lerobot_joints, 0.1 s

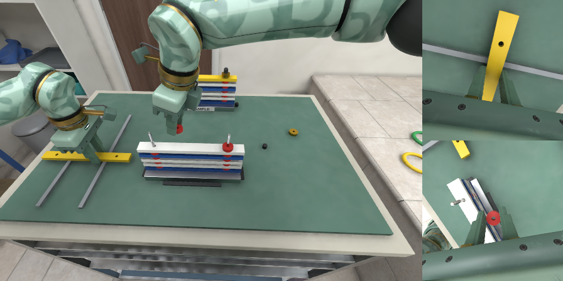R joints 125 7 -106 88 -90 79 -17, 495 58 145, 10 20 -97, 94 -34 3, 24. L joints 90 54 -81 101 -133 112 -86, 511 287 34, 1 0 -100, -99 10 -1, 24. Torso joints 271. Base. Head -4 46. Camera 174 -5 426, 69 -5 -73, -7 -100 0
{"right_j1.pos": 124.6, "right_j2.pos": 7.0, "right_j3.pos": -106.1, "right_j4.pos": 87.8, "right_j5.pos": -90.3, "right_j6.pos": 78.7, "right_j7.pos": -16.6, "right_grip.pos": 22, "left_j1.pos": 89.9, "left_j2.pos": 53.8, "left_j3.pos": -80.8, "left_j4.pos": 100.8, "left_j5.pos": -132.6, "left_j6.pos": 111.5, "left_j7.pos": -85.6, "left_grip.pos": 22, "t1.pos": 270.7, "forward.pos": 0.0, "left.pos": 0.0, "turn_left.pos": 0.0, "pan.pos": -3.8, "tilt.pos": 46.5}

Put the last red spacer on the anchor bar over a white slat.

{"right_j1.pos": 127.0, "right_j2.pos": 4.7, "right_j3.pos": -103.6, "right_j4.pos": 86.5, "right_j5.pos": -87.3, "right_j6.pos": 82.8, "right_j7.pos": -25.5, "right_grip.pos": 16, "left_j1.pos": 89.9, "left_j2.pos": 53.8, "left_j3.pos": -80.8, "left_j4.pos": 100.9, "left_j5.pos": -132.6, "left_j6.pos": 111.5, "left_j7.pos": -85.5, "left_grip.pos": 14, "t1.pos": 270.6, "forward.pos": 0.1, "left.pos": -0.2, "turn_left.pos": 0.0, "pan.pos": -3.9, "tilt.pos": 46.5}
